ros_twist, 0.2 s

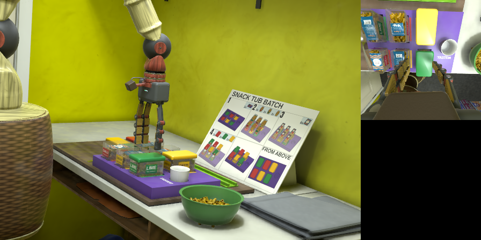R 460 -141 923, 1 0 -100, 8 -100 0, 69. Base. Camera -464 -1613 1314, 56 81 -18, 83 -56 9

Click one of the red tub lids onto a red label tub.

twist: {linear: {x: 0.111, y: 0.122, z: 0.011}, angular: {x: 0.00, y: 0.01, z: 0.66}}
gripper: {position: 0.069}
cmd_vel: {linear: {x: 0.000, y: 0.000}, angular: {z: 0.00}}
